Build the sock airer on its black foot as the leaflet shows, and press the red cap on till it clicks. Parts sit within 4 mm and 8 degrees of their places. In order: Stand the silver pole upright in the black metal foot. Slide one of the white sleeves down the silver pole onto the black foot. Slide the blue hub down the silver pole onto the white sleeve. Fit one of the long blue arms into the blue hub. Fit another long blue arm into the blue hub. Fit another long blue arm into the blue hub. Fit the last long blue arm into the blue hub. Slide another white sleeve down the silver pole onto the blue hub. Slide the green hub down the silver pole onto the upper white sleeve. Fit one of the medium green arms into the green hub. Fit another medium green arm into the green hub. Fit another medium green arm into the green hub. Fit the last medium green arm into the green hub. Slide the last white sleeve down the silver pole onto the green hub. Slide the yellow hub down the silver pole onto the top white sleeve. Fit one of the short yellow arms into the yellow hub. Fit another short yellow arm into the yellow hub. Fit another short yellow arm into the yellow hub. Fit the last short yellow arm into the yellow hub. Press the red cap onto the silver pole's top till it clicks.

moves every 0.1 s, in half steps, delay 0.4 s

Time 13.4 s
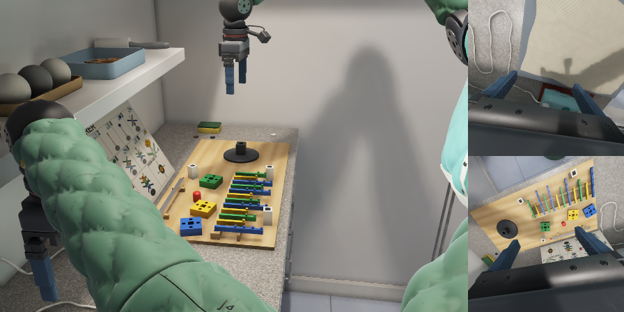C524 R500575542499600501470501405110e596448587 L439602378500600500487500401110e523561284

R529490550501544501500e529530531
R531492549501546501500e530532532
R532496550501548501500e530536532
R535500550501552501500e533540532
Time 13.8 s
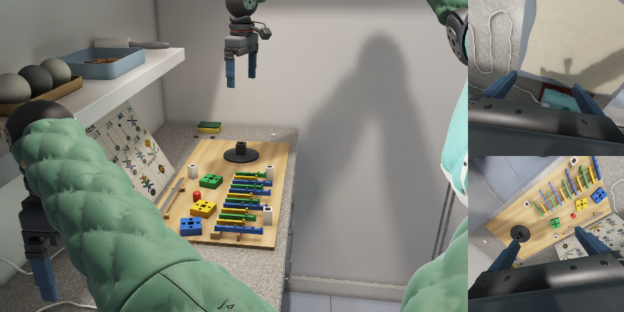C524 R504574552499600502447501415110e605451594 L439602378500600500487500401110e523561284

R536500549501554501500e533544532
R536502546501554501500e533548532
R536506543501556501500e530552532
R536510540499558501500e533554532
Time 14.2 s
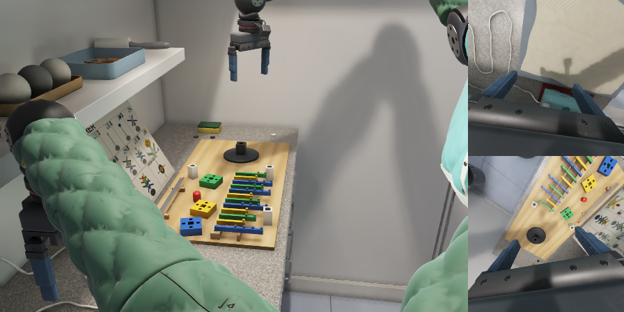C524 R510573563498600503421501439110e617458602 L439602378500600500487500401110e523561284

R536514538499558501500e530560532
R537518533500560500500e527564529
R534520528500560500500e522566526
R530522524500558500500e522568527
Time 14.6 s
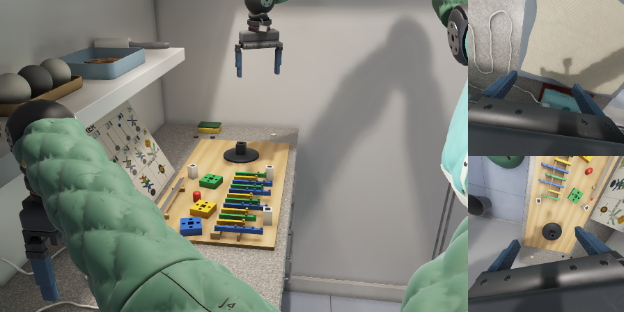C524 R517574573499600504403500475110e630469610 L439602378500600500487500401110e523562284

R527524518499558501500e516572524
R527528512499558501500e512570520
R526530508500558500500e507572518
R521530504499558499500e505578518
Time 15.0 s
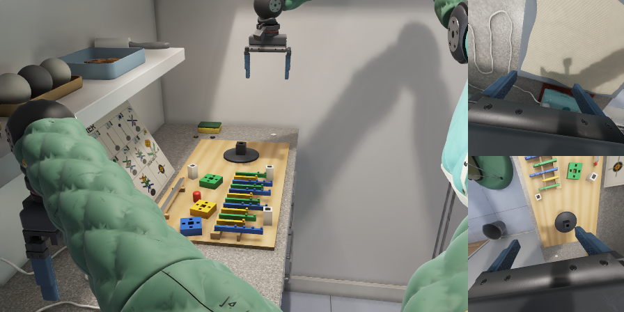C524 R524578581499600503401499515110e640484617 L439602379500600500487500401110e523562284

R518530498499554499500e502588518
R514530494500554500500e497602517
R510530490500552500500e496612516
R507532484499552499500e492622514
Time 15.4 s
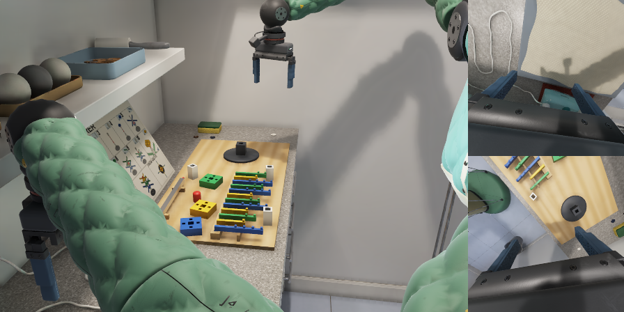C524 R529585585500600502420499560110e647499622 L439602378500600500487500401110e523562284

R502528480499550499500
R497526477500548500500
R495526476500544500500e479634505
R494524475500542500500e473636499
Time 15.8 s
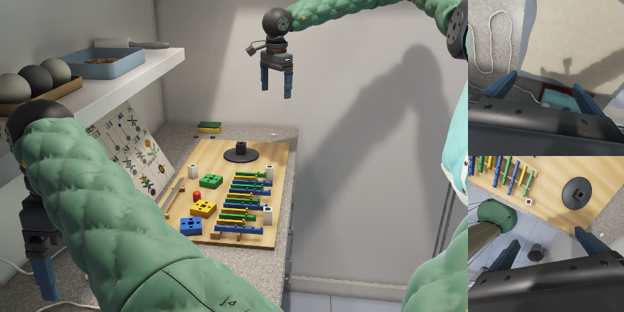C524 R531593584501600500451500587110e649513624 L439602378500600500487500401110e523562284

R491520472500542500500e470626496
R491518472500538500500e466612492
R488516469501536501500e464602491
R488512469501534501500e463590489
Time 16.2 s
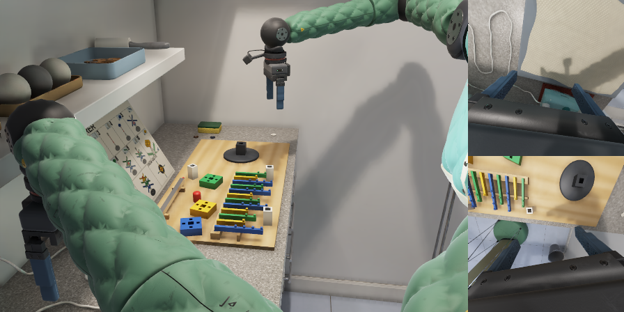C524 R530600580501600499485501599110e647530626 L439602378500600500487500401110e523562284

R488510472500532500500e462580488
R488510472500528500500e462572488
R488506475501524501500
R491506475501524501500
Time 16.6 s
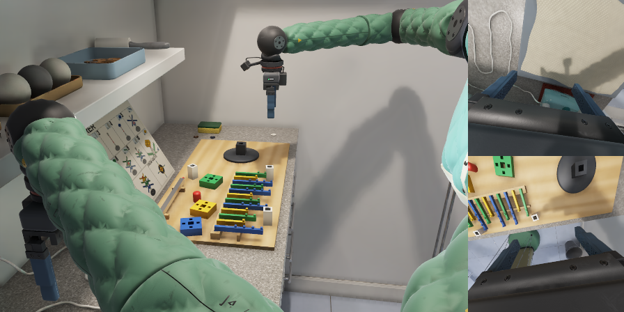C524 R527604574501600499515501599110e643547625 L439602378500600500487500401110e523562284

R491504478501522501500
R493502479500518500500
R494500483500514500500
R494500486501512501500
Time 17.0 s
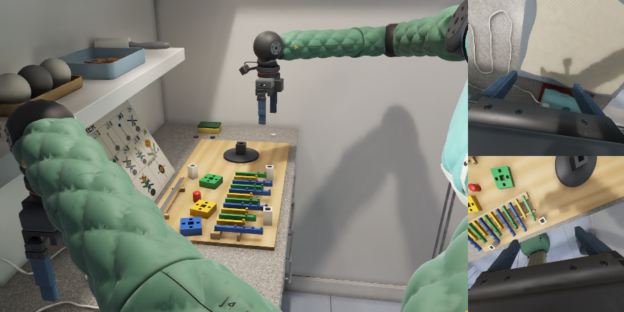C524 R524607568501600499536501593110e638558623 L439602378500600500487500401110e523562284

R497500489501508501500
R500498492500506500500e477522492
Re483516495
R503496497
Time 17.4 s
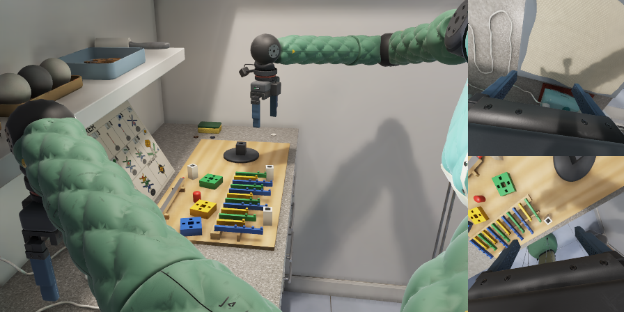C524 R522608565500600499548500588110e634565622 L439602378500600500487500401110e523562284

hold
R503496497
hold
hold
